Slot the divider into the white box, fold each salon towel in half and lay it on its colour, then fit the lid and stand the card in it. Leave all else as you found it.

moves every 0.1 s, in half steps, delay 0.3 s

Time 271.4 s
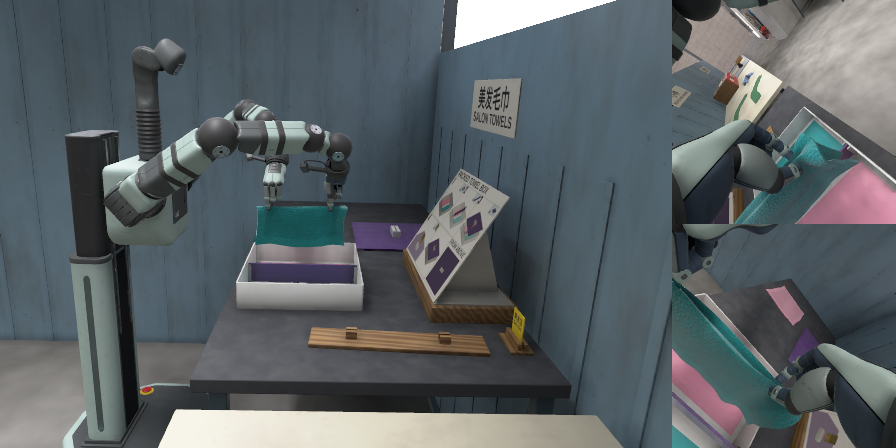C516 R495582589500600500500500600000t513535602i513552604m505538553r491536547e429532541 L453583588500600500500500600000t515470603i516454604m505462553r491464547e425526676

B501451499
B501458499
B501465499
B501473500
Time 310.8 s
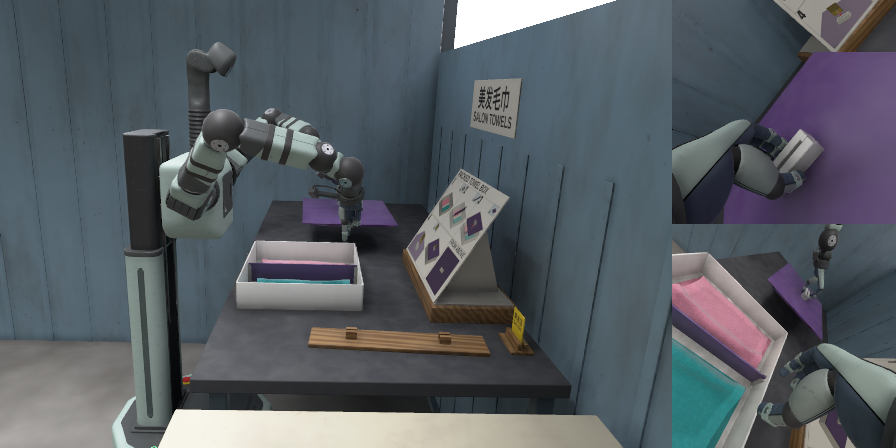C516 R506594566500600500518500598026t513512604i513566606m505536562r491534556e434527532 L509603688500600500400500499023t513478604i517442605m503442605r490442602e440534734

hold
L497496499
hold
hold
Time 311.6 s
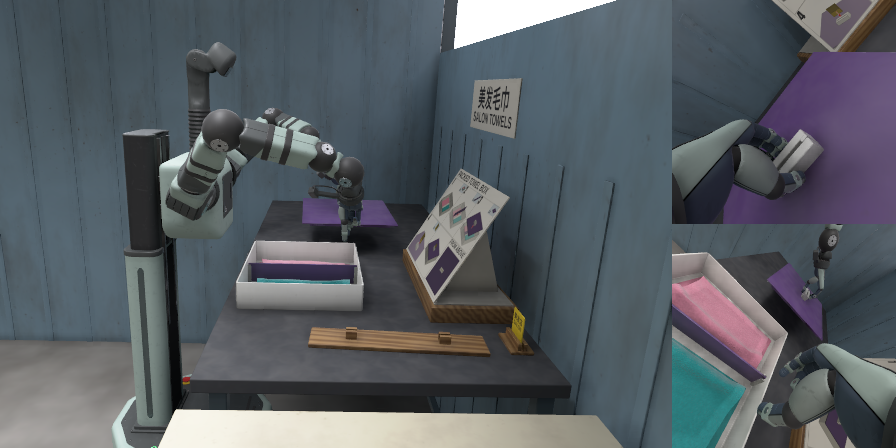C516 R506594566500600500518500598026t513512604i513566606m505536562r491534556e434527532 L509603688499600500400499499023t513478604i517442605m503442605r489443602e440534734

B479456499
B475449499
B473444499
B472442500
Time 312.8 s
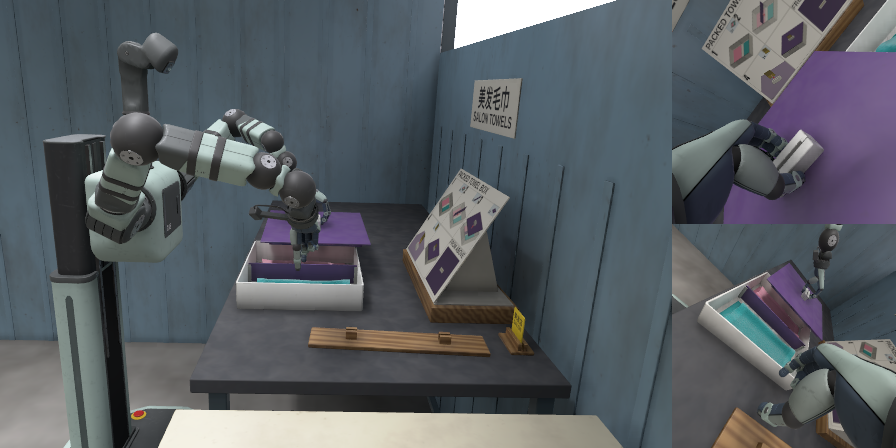C516 R479594509500600500518499598026t513512604i513566606m505536562r491534556e407527477 L483603631500600501400500500023t512478604i517443605m503442605r489443602e414534678

hold
hold
hold
hold
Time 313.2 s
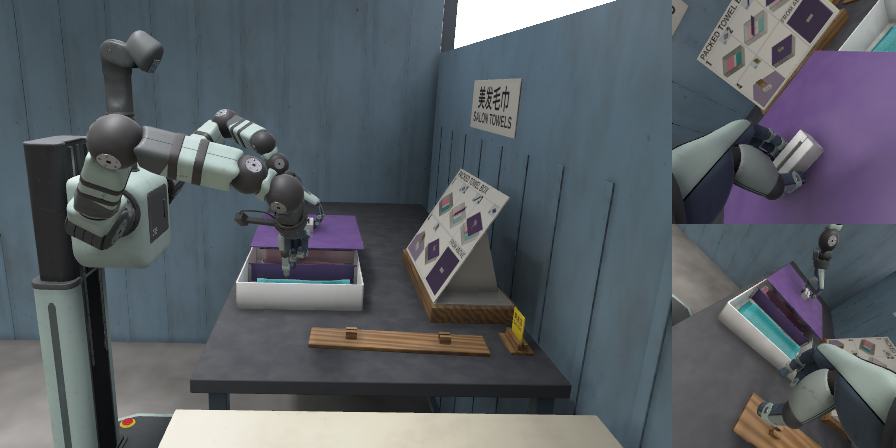C516 R475594501500600501518499598026t513512604i513566606m505536562r491534556e403527468 L479603623500600501400500500023t512478604i517443605m503442605r489443602e410534670

hold
hold
hold
L497496499
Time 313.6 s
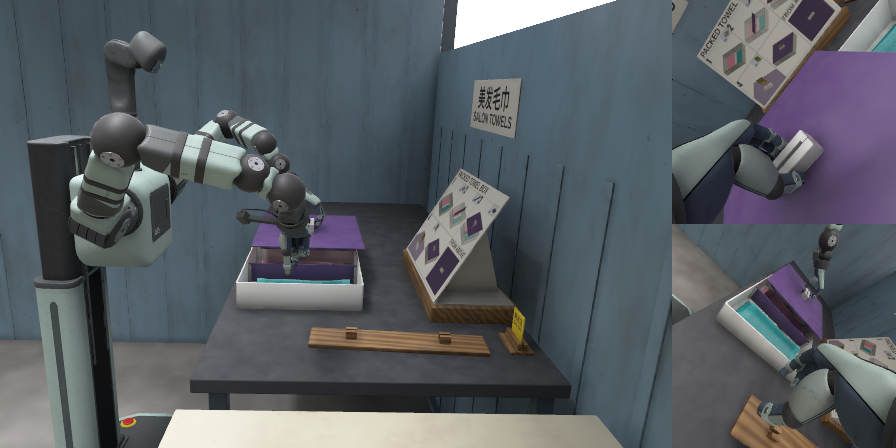C516 R475594502500600500518500598026t513512604i513566606m505536562r491534556e403527469 L479603624499600500400499500023t512478604i517443605m503442605r489443602e410534670

L496496483
L496496464501500497500
L495498438502502496500
L496498417502502496500
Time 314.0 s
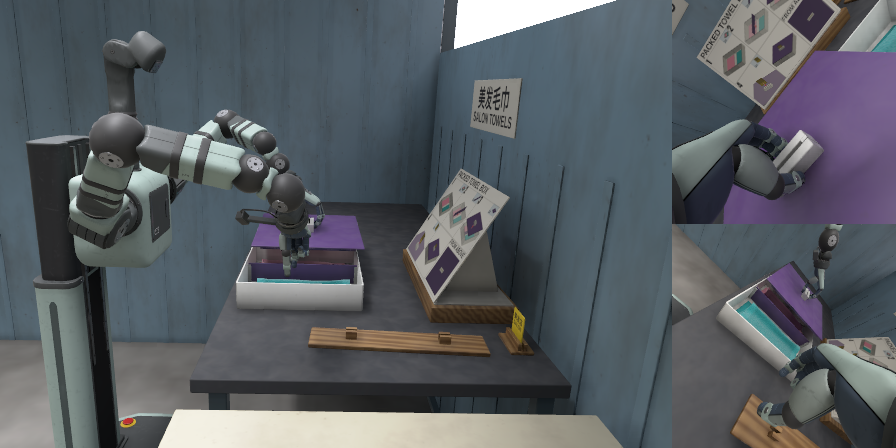C516 R475594502500600500518500598026t513512604i513566606m505536562r491534556e403527469 L479603624499600500400499500023t512478604i517443605m503442605r489443602e410534670

L495498408502502496500
L495498408502500496500
L493498413501500494500e536488419
L494500418501502494500
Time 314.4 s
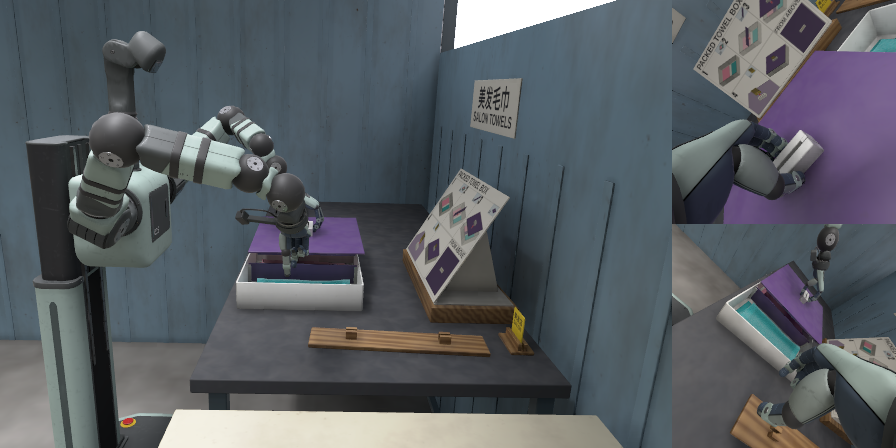C516 R475594502500600500518500598026t513512604i513566606m505536562r491534556e403527469 L478604612501600501400501501023t512478604i517443605m503442605r489443602e415529661

L495502427
L496504436
L498500463
L496498491
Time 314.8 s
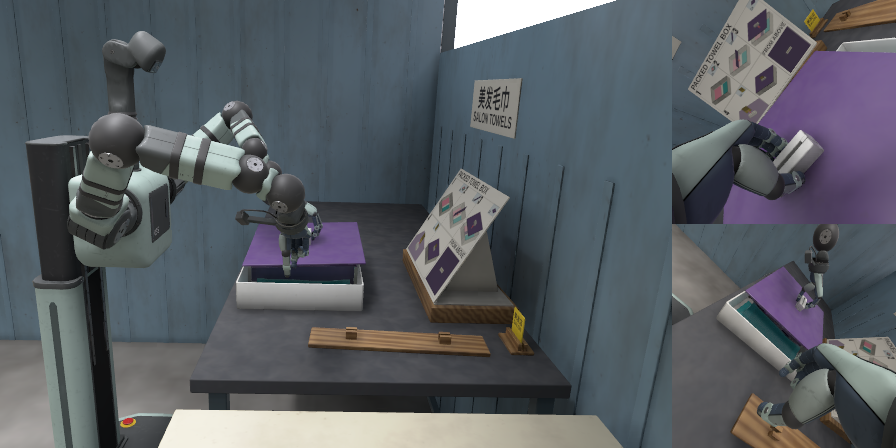C516 R475594502500600500518500598026t513512604i513566606m505536562r491534556e403527469 L478604593505600503400505501023t512478604i517443605m503442605r489443602e422526644

hold
hold
hold
hold
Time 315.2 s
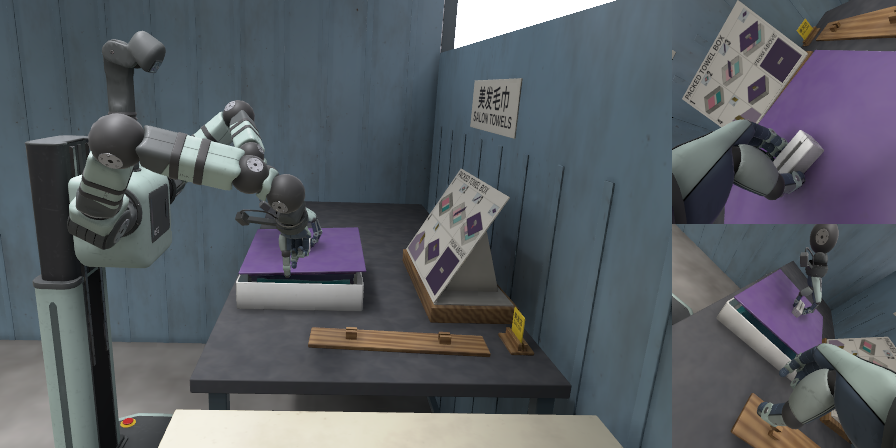C516 R475594501500600500518500598026t513512604i513566606m505536562r491534556e403527469 L478605583505600503400505502023t512478604i517443605m503442605r489443602e425525635

L500502500
L502508499502498499500
L499508498
L494504499
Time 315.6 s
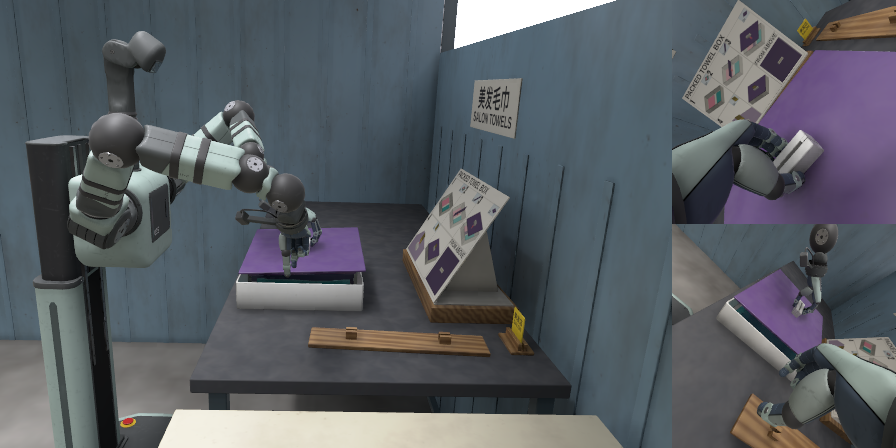C516 R475594502500600500518500598026t513512604i513566606m505536562r491534556e403527469 L478605584505600503400505502023t512478604i517443605m503442605r489443602e425525635

L491502497
L488500493
L488500493
L488502493
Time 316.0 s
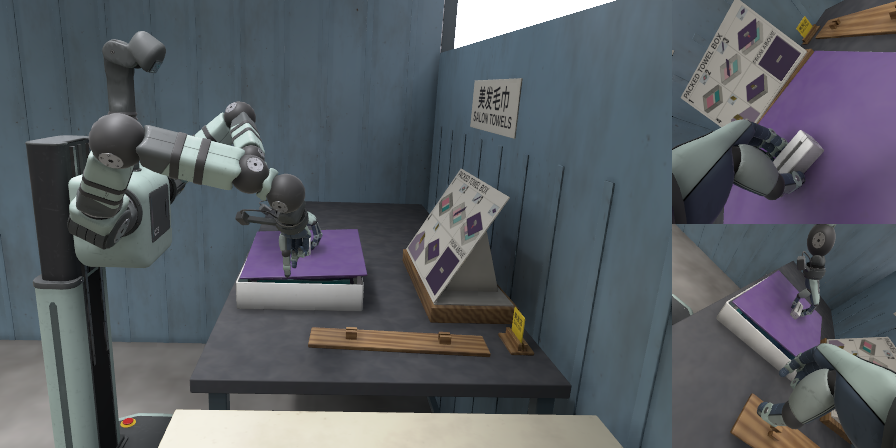C516 R475594501500600500518500598026t513512604i513566606m505536562r491534556e403527469 L478608583505600504400505501023t512478604i517443605m503442605r489443602e426526633

L491506494498500501500
L493506497497500502500t501481494r500504499
L493508497497500502500
L493508497497500502500
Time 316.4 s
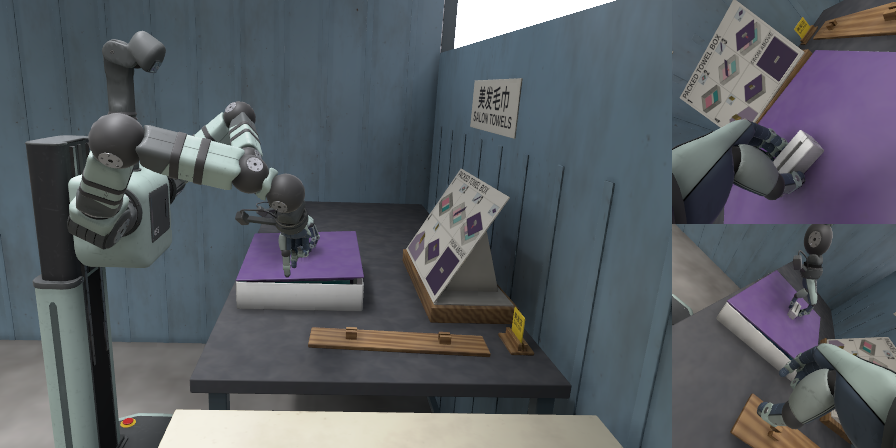C516 R475594502500600500518500598026t513512604i513566606m505536562r491534556e403527469 L476609581505600504400505501023t512478604i517443605m503442605r489443602e426526631

L493506497495500503500
L494506499495502503500
L494506499495502503500t502483495i500512497m501507498r501506498
L496508501
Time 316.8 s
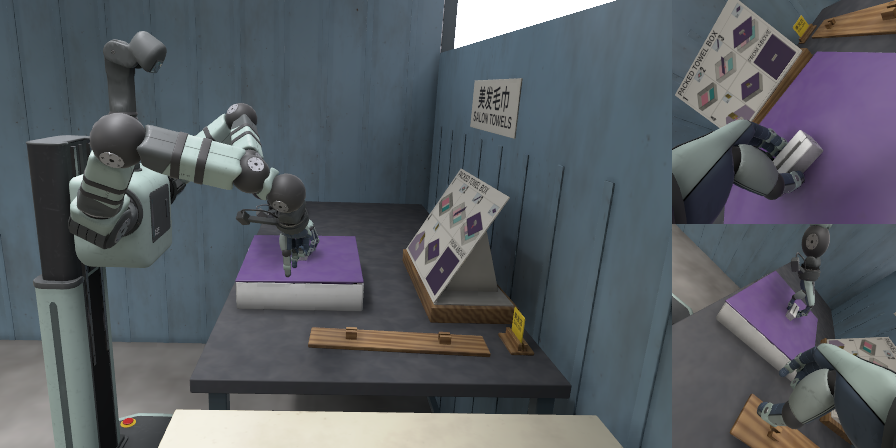C516 R475594502500600500518500598026t513512604i513566606m505536562r491534556e403527469 L476611581504600502400504500023t511477604i517442605m503442605r489442602e427527631

L497510502498500504500
L498512501
hold
Lm500505498r500504499
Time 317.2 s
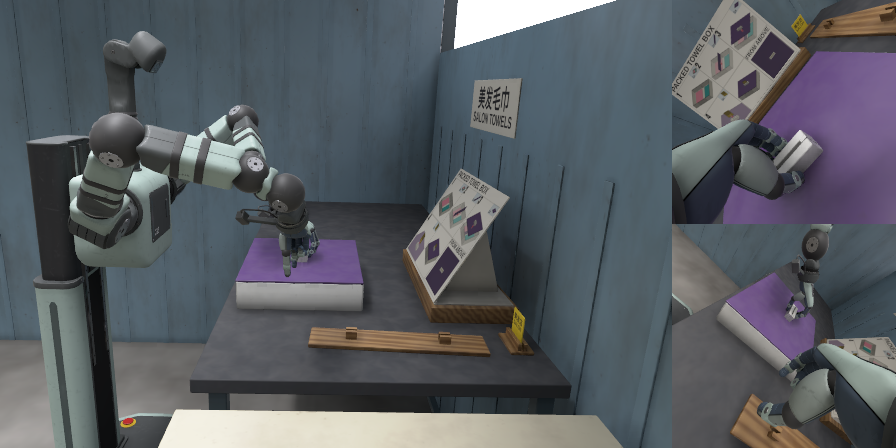C516 R475594502500600500518500598026t513512604i513566606m505536562r491534556e403527468 L476612581502600499400502500023t512478604i517442605m503442605r489442602e428528633

L497508502
hold
hold
Rt500498501i501504501m500500504
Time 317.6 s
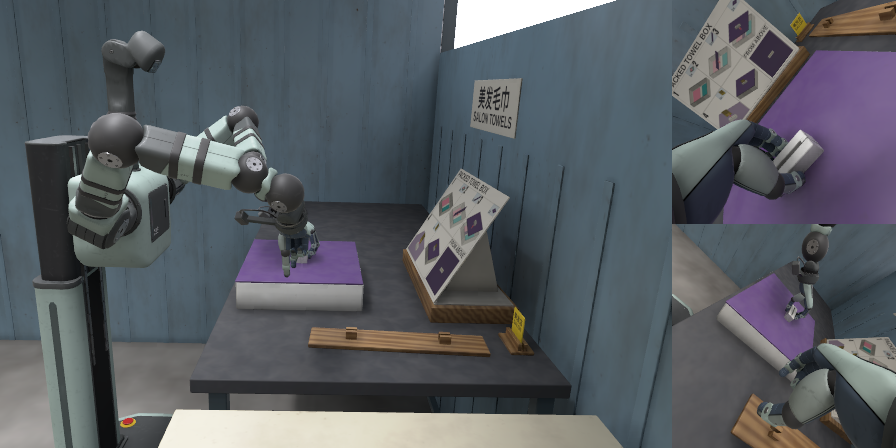C516 R475594502500600500518500598026t513512604i513566606m505536562r491534556e403527469 L476613581501600499400501500023t512478604i517443605m503443605r489443602e428529634

Rt500491501i502511501m499504519
Rt500483500i504517500m499524537
Rt500480499i505517499m499544538
Rt500484498i505513498m499545524 L498506504
Ri504508498m502534507
Rt500497499m501517500 L498506504500500500500
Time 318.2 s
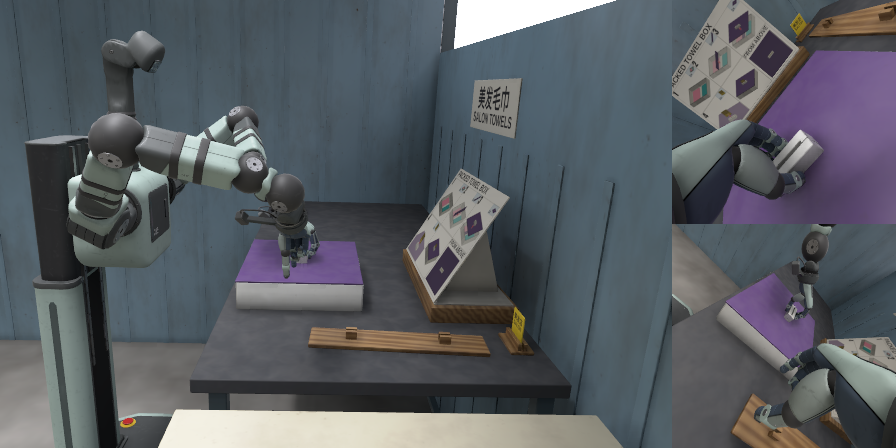C516 R475594502500600500518500598040t513505605i514576607m504539581r491534556e403527469 L476613581501600499400501500023t512478604i517443605m503443605r489443602e428529634

Rm501508500
R500498500500502500500t500502500i500498500m500497500 L498510504t501486496i500508498m500504499r501503499
R507498496500510500500t500505501i500495501m500491500 L498508504t500495499i500503500m500501500r500501500
R517498486502520499500t500508501i500492501m500488500 L497506502t500501500i500499500m500499500r500499500
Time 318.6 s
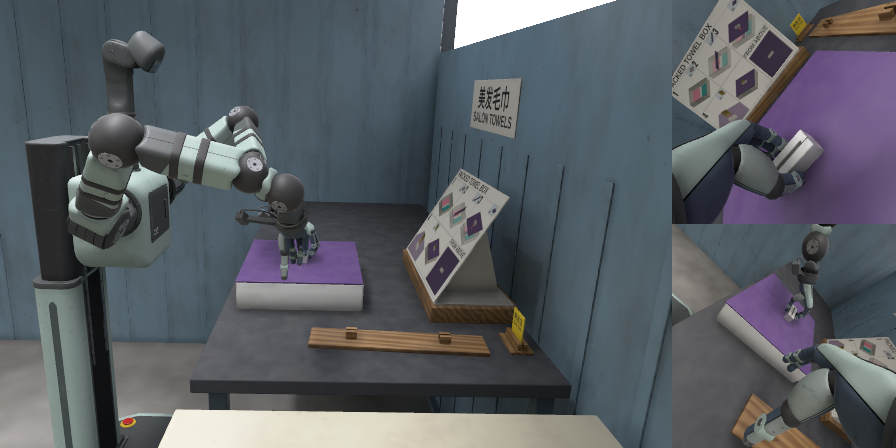C516 R475594502500600500518500598081t513489603i520589604m505586605r491534556e403527469 L476613581501600499400501501023t512478604i517443605m503443605r489443602e428529634

R529500479503530498500t500510501i500492500m500489500
R536500471503540498500t500511501i500494499m500489500 Li500499500m500499500r500499500
R540498469503544498500t500511500m500489500 Lt500501500i500499500m500499500r500499500
R541496468503546498500t500512500i500496498m500489500 L496498505t500503500i500497500m500497500r500497500
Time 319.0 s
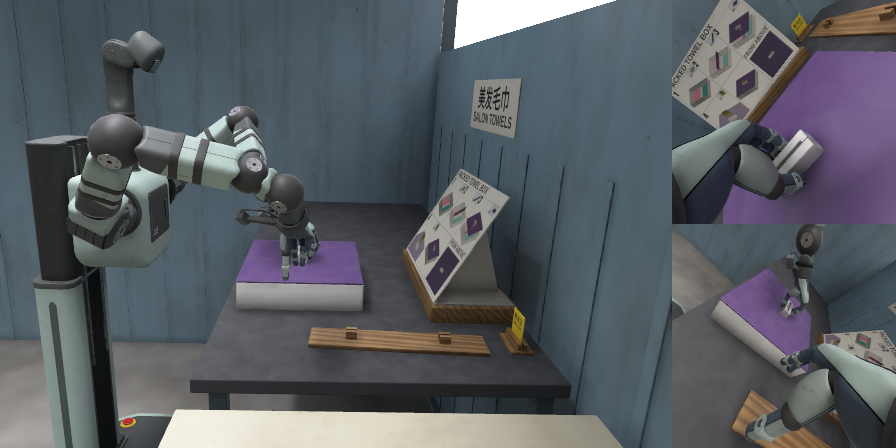C516 R477593500500600501525499597075t513494604i520581607m505581605r491534556e403528468 L476613581501600499400501501025t512479604i518442605m503442605r489442602e428529634

R541498468505546497500t500511500i500494499m500495500 L498472504t500506500i500494500m500495500r500495500
R543498467505546497500t500504500i500491500m500496500 L498444504500502500500i500496500e481480515
R539498468503546498500t500504500i500495500 L500436507500508500500t501503500e479482526
R537500469503544498500t500503500i500495500 L506446513500516500500
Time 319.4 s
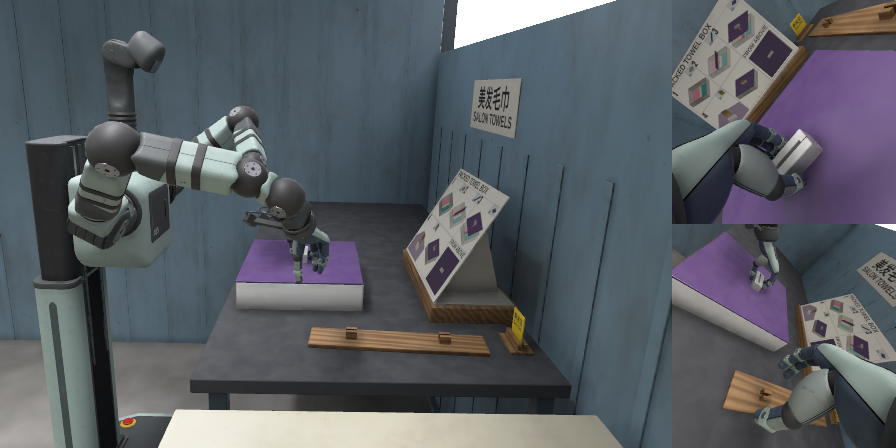C516 R487594492503600504558495581048t513509604i519573605m505566605r491534556e403531465 L476613581501600499400501500029t512482604i518440605m503440605r489440602e427528634

R536504474503538498500t500501500i500499500 L513468520500530500500
R532504476503536498500t500507499i500496500m500496499r500500499 L518486527500544500500
R531504477501534497500t500501500i500498500m501500500r500501500 L520496530500548500500
R529504479501532497500t500505500i500497500m500498500r500500499 L520498530502548499500
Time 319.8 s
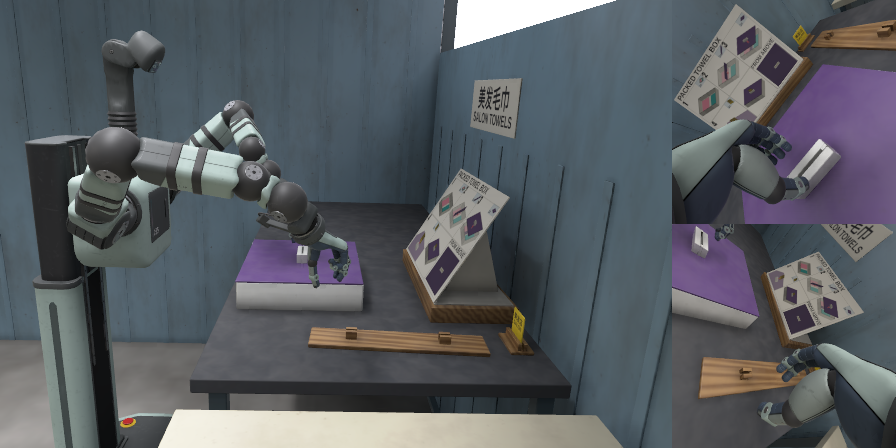C516 R495594486505600506579492561039t513513605i519567605m505564605r491534556e404533464 L477602582501600499400501507036t513485604i518436605m503436605r489436602e424525639

R528502477503532498500t500498500i501500500m500502500r500500501 L520498527502550499500
R528504477503534498500 L520498527500550500500
R530504476503534498500 L519500526500550500500
R532502476503534498500 L518504527502548499500
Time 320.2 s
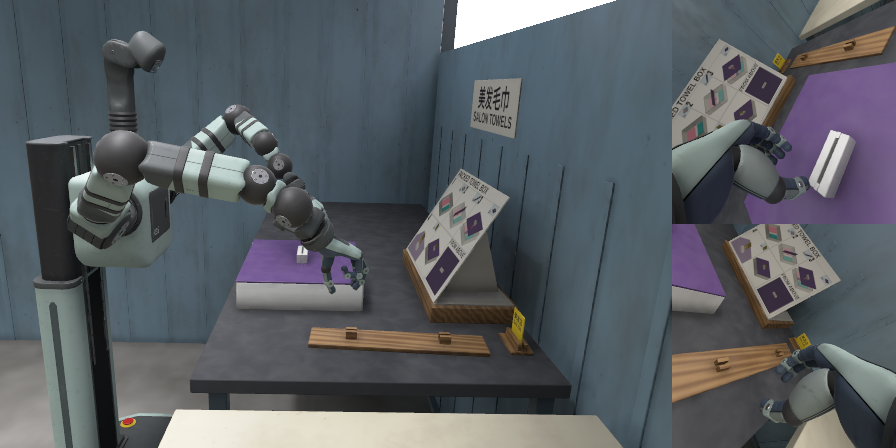C516 R502595480508599506592490538034t513517604i519564605m505562605r491534555e406534465 L481600588500600499408501539036t513485604i518436605m503436605r489436602e421530653

R534502475503536498500r500500499 L516504525502546499500
R535502473502538499500 L516504525500544500500
R537500469503544498500 L516508525500538500500
R540500469503548498500 L515510523500534500500e517520496
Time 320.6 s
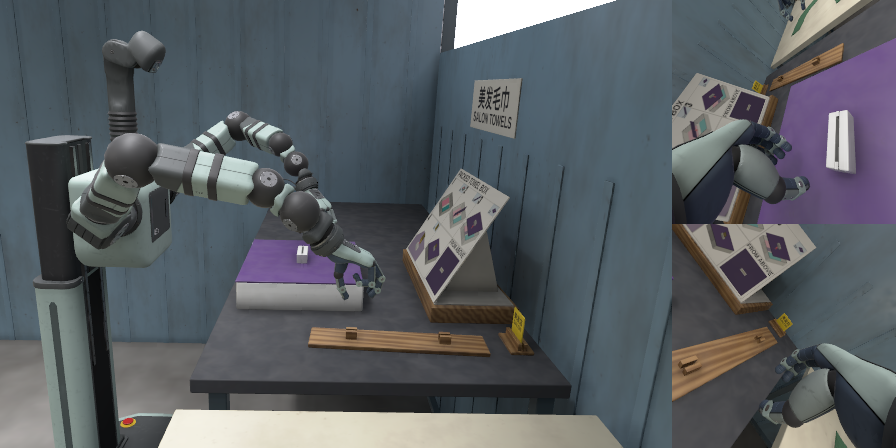C516 R509596475511599507598488513036t513515604i520564605m505564605r491534556e410535467 L486600593500600500428500570036t513485604i518436605m503436605r489436602e421535660

R541500468503548498500 L513512520500534500500e521520491
R541498468503544498500 L513512520502530499500
R526498481503528498500 L508508512502518499500
hold
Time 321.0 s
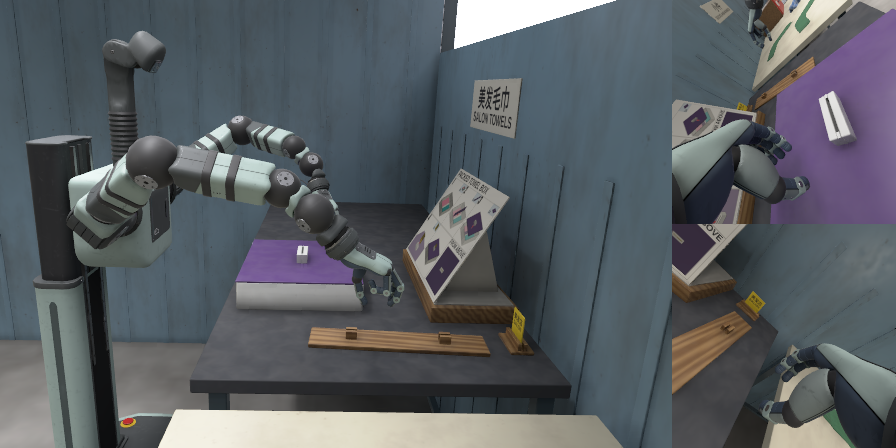C516 R518597468514599506597488481036t513515604i520564605m505564605r491534555e418537472 L490602598500600500452500588036t513485604i518436605m503436605r489436602e423538661

L496498501500502500500
L496496501
hold
hold
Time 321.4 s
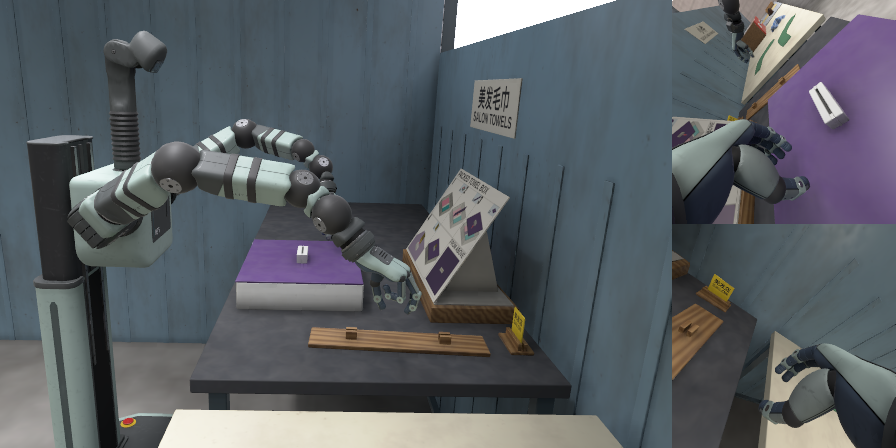C516 R524597464516599505591487461036t513515604i520564605m505564605r491534555e424539478 L492604601500600500466500594036t513485604i518436605m503436605r489436602e425540659

hold
L498500501
hold
L498500501
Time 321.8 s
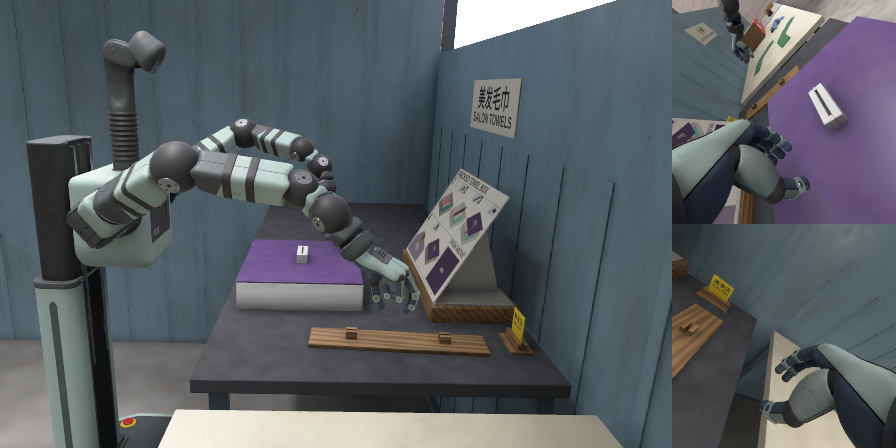C516 R524597463516599505591487461036t513515604i520564605m505564605r491534555e424539478 L492604601500600500466500594036t513485604i518436605m503436605r489436602e425540659

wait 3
B503498503
B511493512
B522485525
B532478538
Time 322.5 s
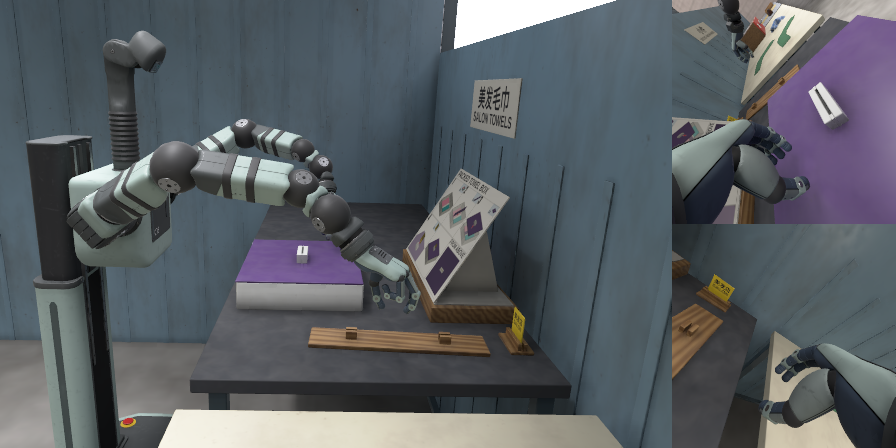C516 R524597463516599505591487461036t513515604i520564605m505564605r491534555e424539478 L492604601500600500466500594036t513485604i518436605m503436605r489436602e425540659

B541472547
B547469553
B549468556
B547470554
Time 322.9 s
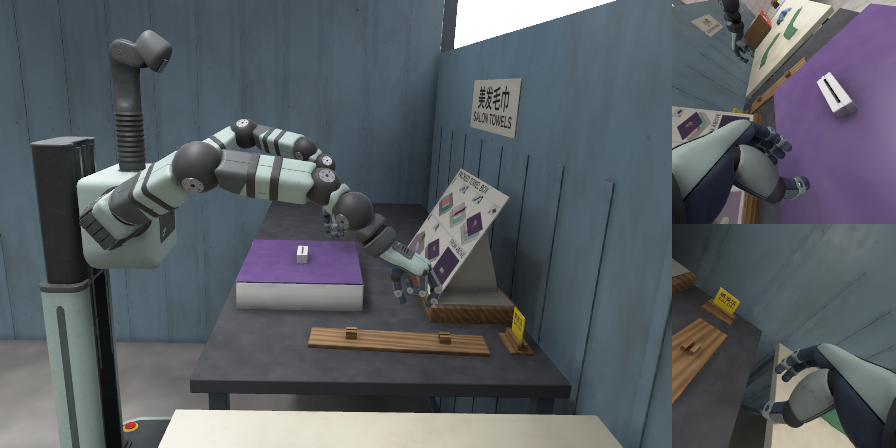C516 R539596470516599506594487467036t513515604i520564605m505564605r491534555e439540478 L498604605500600500459500591036t513485604i518436605m503436605r489436602e428540658

B542472549
B535477541
B525483530
B514490517
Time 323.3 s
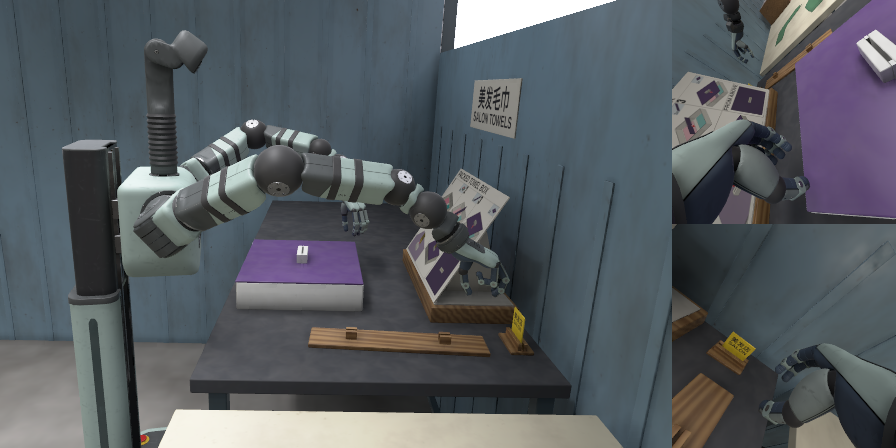C516 R574597488514599508598488483036t513515604i520564605m505564605r491534555e473539479 L512604614500600500445500584036t513485604i518436605m503436605r489436602e433540656

hold
hold
hold
hold
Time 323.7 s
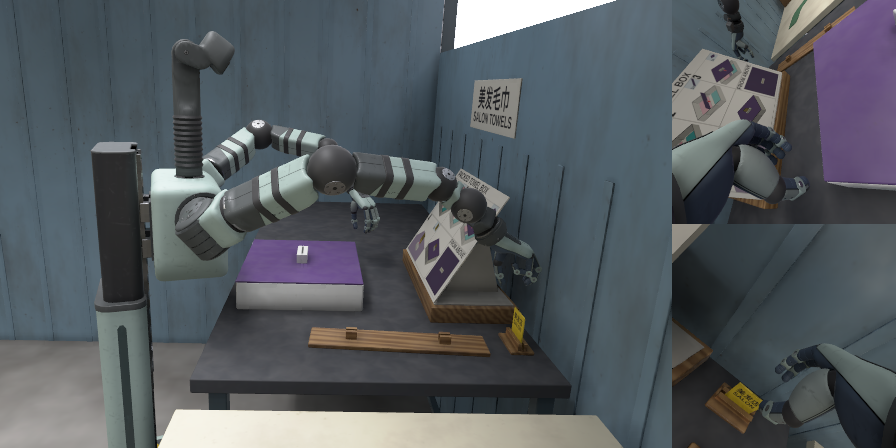C516 R593597502513599510599488492036t513515604i520564605m505564605r491534555e492539483 L519604622500600500437500578036t513485604i518436605m503436605r489436602e436540655

hold
hold
hold
hold
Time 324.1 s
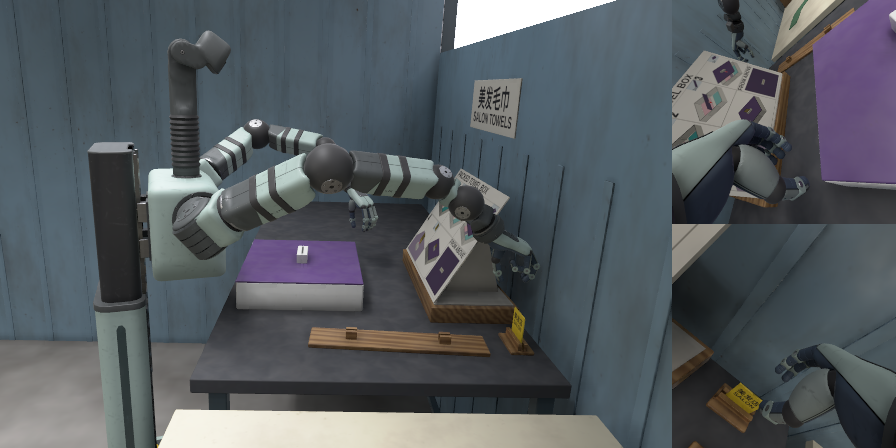C516 R591596502514599510599487492036t513515604i520564605m505564605r491534555e492539483 L517603622500600500437500578036t513485604i518436605m503436605r489436602e436540655

L496498501
hold
R500506500t500503500i500497500m500498500
R506518498t500505500i500495500m500496500
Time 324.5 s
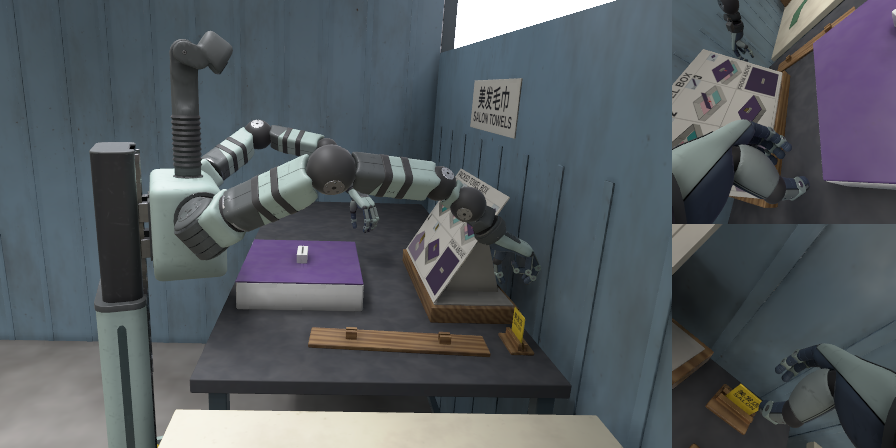C516 R592597502514599510599487492036t513515604i520564605m505564605r491534555e493539483 L518604622500600500437500578036t513485604i518436605m503436605r489436602e436540655

R514534496
R523554495t500504500i500495500m500496500
R523568495t500503500i500495500m500496500
R512570497t500503500m500496500
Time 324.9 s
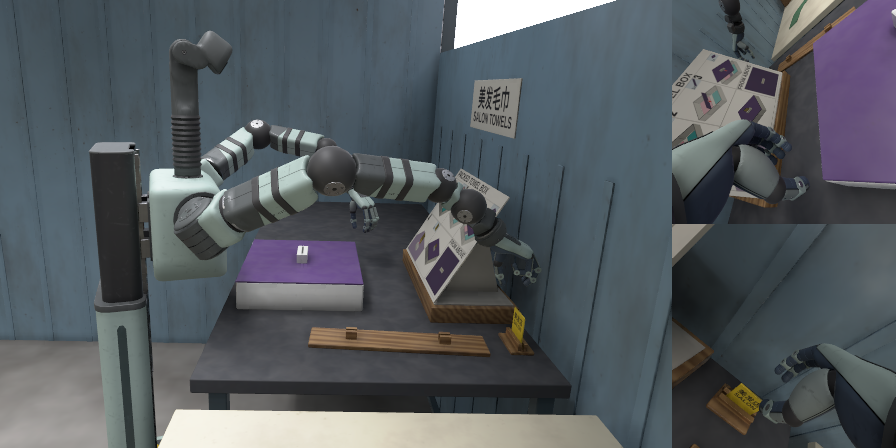C516 R593599502513599510599487492032t513517604i520562605m505562605r491534555e493540484 L518604622500600500437500578036t513485604i518436605m503436605r489436602e436540655

R502560499t500501500i499500500m500499500
R497548499t500504500i499498500m500499500
R496534501t500499500i500499500
Rt499500500i500499500m501500500
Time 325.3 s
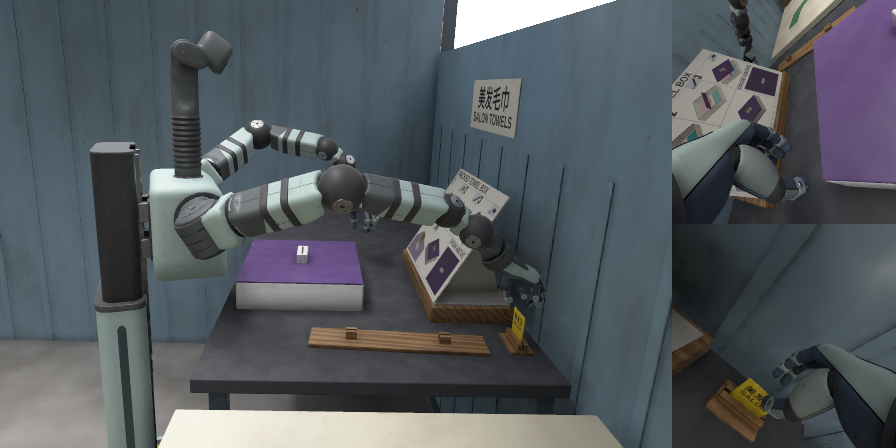C516 R598612501513599510599488492023t513521604i520556605m505557605r491534555e498549486 L518604622500600500437500578036t513485604i518436605m503436605r489436602e436540655

Rt500506498i500496499m500497499
Rt500501500i500501500m500500501
R497498499t500502500i500499500m500499500
Rt500497501m500501501
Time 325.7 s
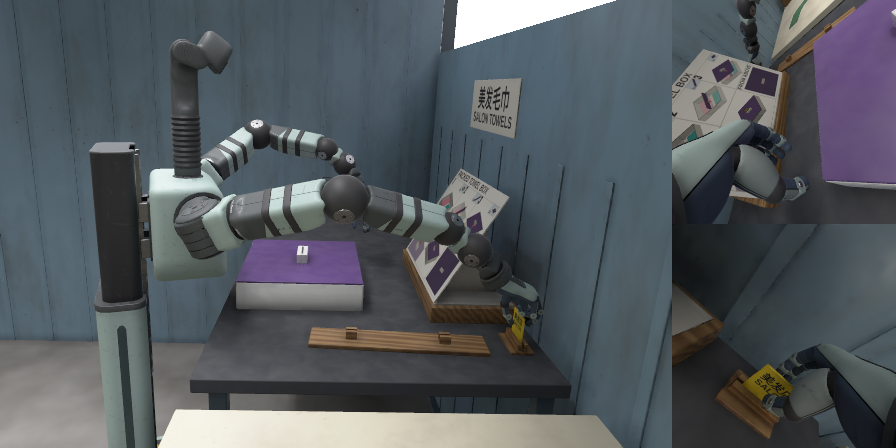C516 R597620501513599510599487492021t513522604i520555605m505556605r491534555e499553486 L518604622500600500437500578036t513485604i518436605m503436605r489436602e436540655

Rt500502501i500496500m500496500
Rt500503500i500495500m500495500
Rt500505500i500495500m500495500
Rt500505500i500495500m500495500
Rt500504500i500495500m500495500
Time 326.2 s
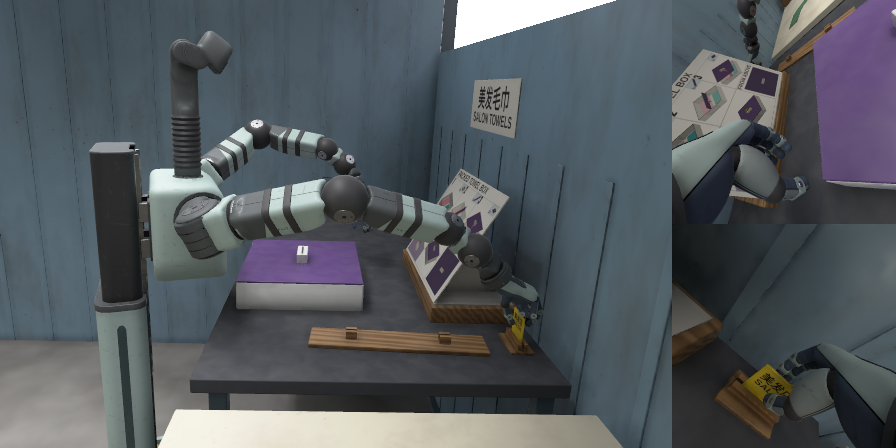C516 R598620501514599510599487492018t513524604i520553605m505555605r491534555e499553486 L518604622500600500437500578036t513485604i518436605m503436605r489436602e436540655

Rt500504500i500495500m500495500
Rt500504500i500495500m500495500
Rt500504500i500496500m500495500
Rm500496500
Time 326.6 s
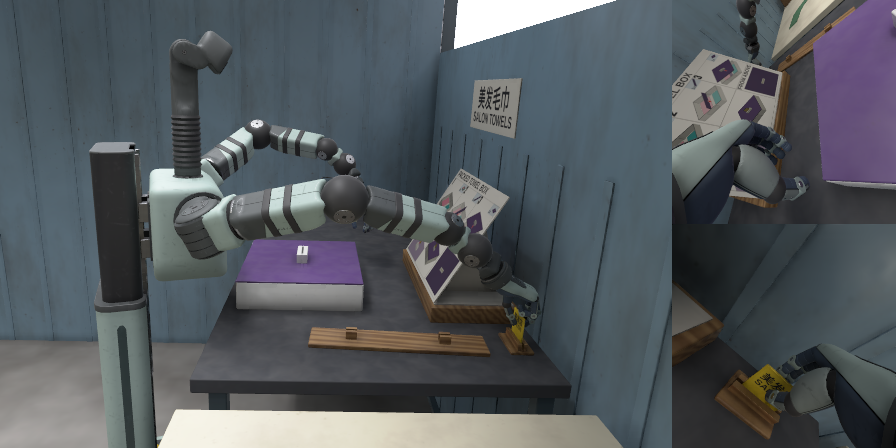C516 R597620501514599510599487492006t513529605i520547605m505549605r491534555e499553486 L518604622500600500437500578036t513485604i518436605m503436605r489436602e436540655

Rt501513495i498493497m499494497r500500499
Rt503527486i496487493m499489492r500500498
Rt505535478i495483490m498485488r500500497
Rt505533479m499485489
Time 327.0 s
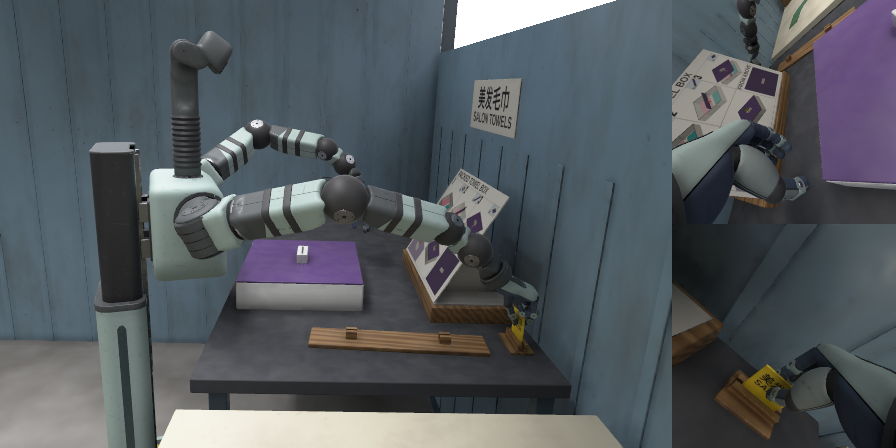C516 R597620501514599510599487492000t513531605i520543606m505544606r491534555e499553486 L518604622500600500437500578036t513485604i518436605m503436605r489436602e436540655

R497484499t505532480i495481490m500484490r500500498
R496460501t505531481r500500498
R487434502r500500498
R467420500499498498500
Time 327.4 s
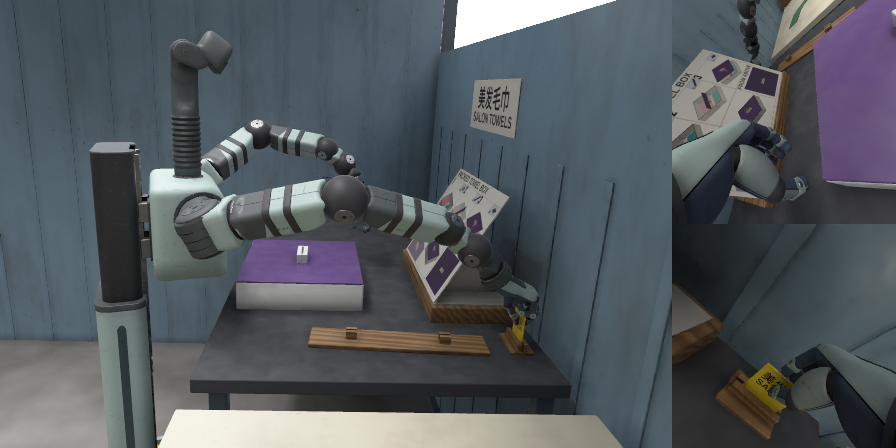C516 R598620501513599510599487492000t513535603i520543605m505544604r491534552e499553486 L518604622500600500437500578036t513485604i518436605m503436605r489436602e436540655

R440422496497496499500i495480490r500501498
R416438495496494501500
R400454496496494501500e438448435
R395464500496492501500r500501498
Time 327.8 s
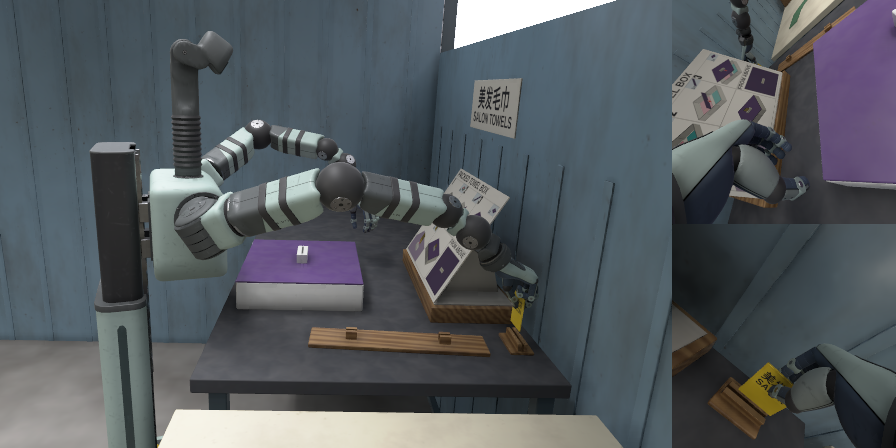C516 R595608501514599509599487493000t513535603i519543605m505544605r491534550e496545483 L518604622500600500437500578036t513485604i518436605m503436605r489436602e436540655

R396468509496492501500
R398470524496492501500
R405476538496492501500
R416482550496492501500
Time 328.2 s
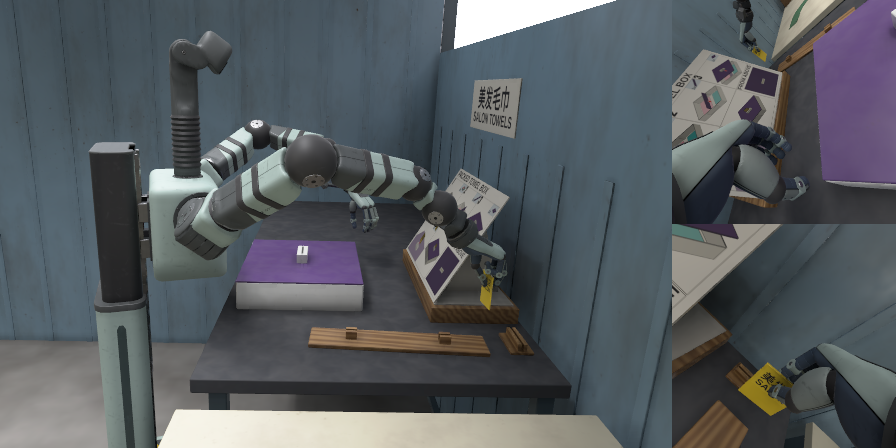C516 R575598500514599507599486498000t513535603i520543606m505544605r491535549e482533469 L518604622500600500437500578036t513485604i518436605m503436605r489436602e436540655

R427488560496492501500
R435492569496492501500
R439494578496492501500
R440498587497492499500
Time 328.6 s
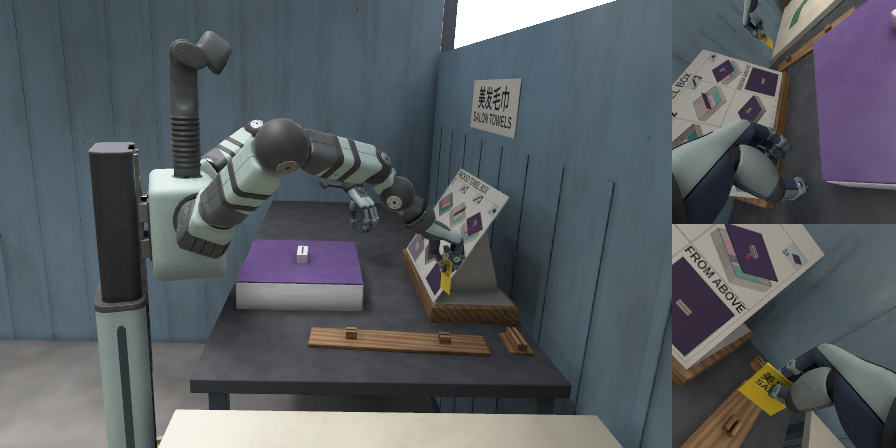C516 R555593508514599505599486504000t513535603i520543606m505544605r491535547e471526464 L518604622500600500437500578036t513485604i518436605m503436605r489436602e436540655

R442500593497492499500
R441500596496492501500e508472574
R441500596496492501500
R443500595497492499500
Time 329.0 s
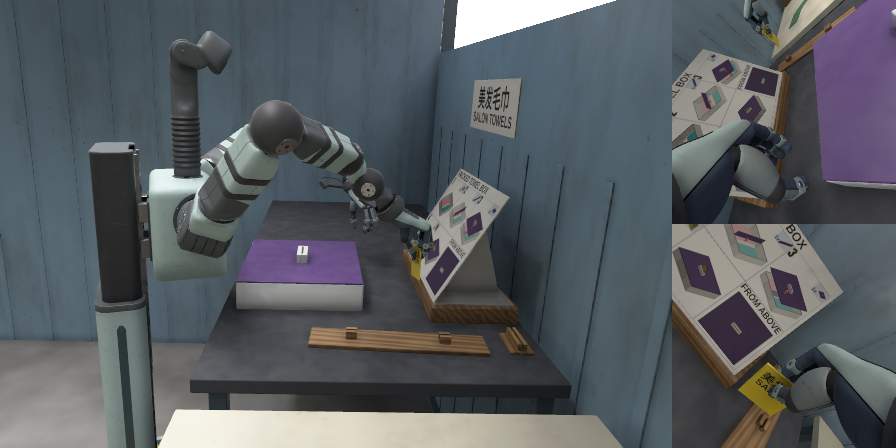C516 R542592524514599503598486511000t513535603i520543606m505544605r491535547e469519472 L518604622500600500437500578036t513485604i518436605m503436605r489436602e436540655

R443500595497492499500
R443500595497492499500
R444500597497492499500
R443500595497492499500
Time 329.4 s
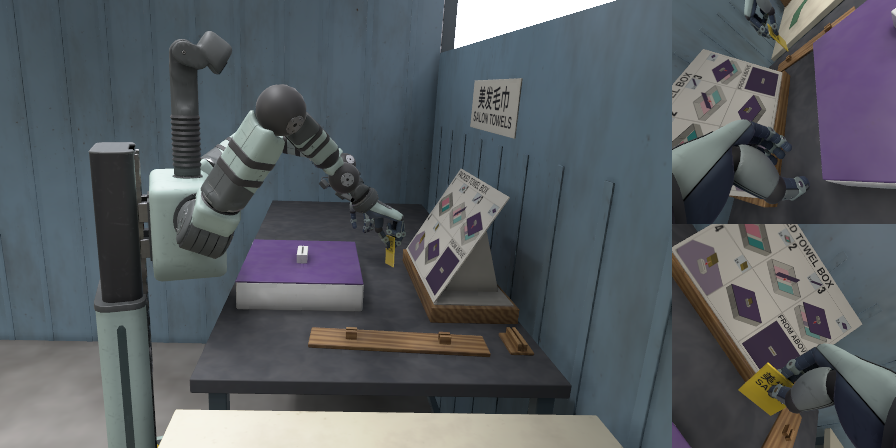C516 R528592548514599501597486518000t513535603i520543606m505544605r491535547e468512494 L518604622500600500437500578036t513485604i518436605m503436605r489436602e436540655

R443500595496492501500
R444498594497492499500
R450500581497492499500i494480489r500501499
R462500559e489510553
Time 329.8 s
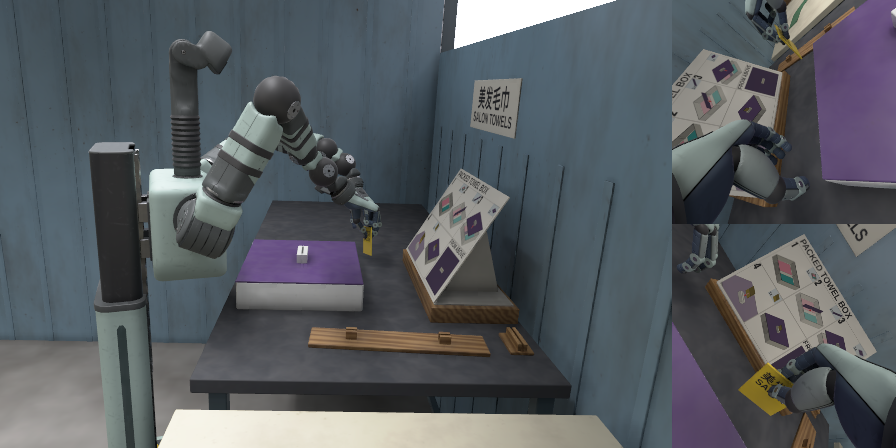C516 R516592569515599499596486524000t513535603i520543606m505544605r491535547e464509513 L518604622500600500437500578036t513485604i518436605m503436605r489436602e436540655

R477498534500496500500
R490498514500498500500
L499498496
hold
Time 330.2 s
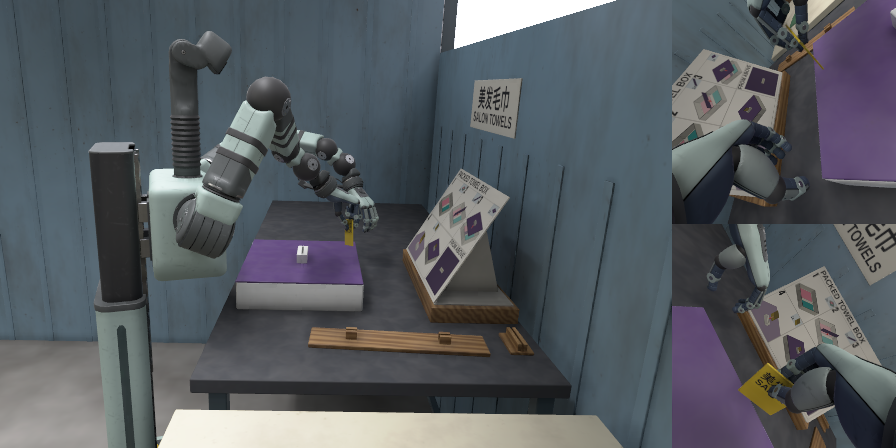C516 R507592584515599497595486528000t512534603i520542606m505544605r491536547e460510524 L518604622500600500437500578036t513485604i518436605m503436605r489436602e436540655

hold
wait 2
R501500494
R500500493
hold
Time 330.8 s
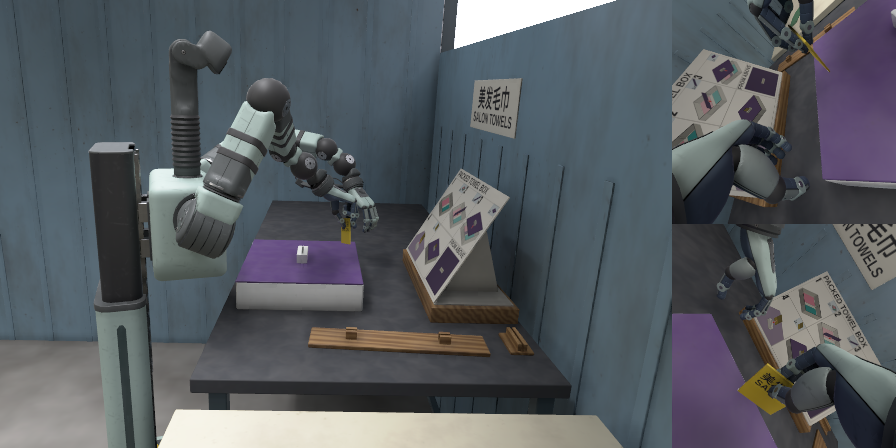C516 R506592586515599497595486529000t512534603i520542605m505544605r491536546e459511526 L518604622500600500437500578036t513485604i518436605m503436605r489436602e436540655

hold
R499498498
hold
B497505495
